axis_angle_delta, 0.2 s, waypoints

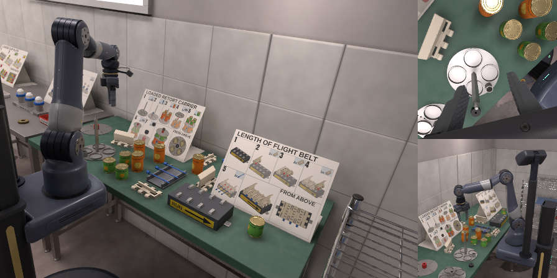R 418 191 270, -7 -12 -99, -47 -87 14, 53. Base. Camera -426 -869 693, 79 48 -39, 56 -82 11

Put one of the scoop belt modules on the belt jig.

position: 8.1 2.9 -7.2; rotation: -0.19 0.15 -0.97 26.1; gripper: 3.2
base: 0.0 0.0 0.0
